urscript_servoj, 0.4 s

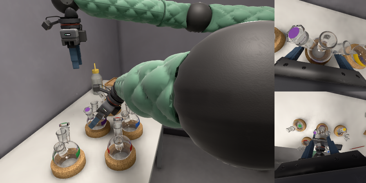R joints 95 7 -84 45 87 -98 16, 1039 -1 314, 1 -1 -100, 38 -93 1, 43. L joints 91 17 -111 80 52 -56 -98, 1000 -25 67, 64 -1 -77, -1 -100 0, 101. Torso joints 658. Camera 664 521 463, 25 -88 -41, -96 -26 -3
servoj([1.6619, 0.1257, -1.4593, 0.7870, 1.5260, -1.7131, 0.2748]) # right
rq_move(155) # right
servoj([1.5948, 0.3032, -1.9413, 1.3981, 0.9004, -0.9779, -1.7106]) # left
rq_move(20) # left
set_torso([0.658])

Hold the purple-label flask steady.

servoj([1.5752, 0.2922, -1.9432, 1.3646, 0.8899, -0.9592, -1.7166]) # left
